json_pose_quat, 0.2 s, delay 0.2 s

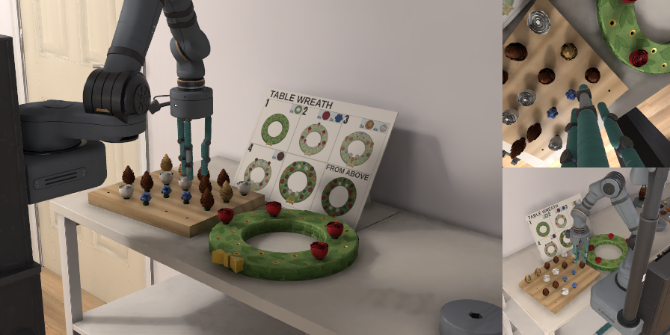R 426 -20 125, 0 0 -100, 6 -100 0, 40. Camera -645 -1271 649, 68 67 -30, 70 -71 1
{"arm": {"position": [0.426, -0.020, 0.125], "rotation": [0.002, 0.999, 0.032, 0.000], "gripper": 0.040}}

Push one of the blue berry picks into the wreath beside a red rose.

{"arm": {"position": [0.430, 0.015, 0.109], "rotation": [0.000, 0.999, 0.045, 0.003]}}
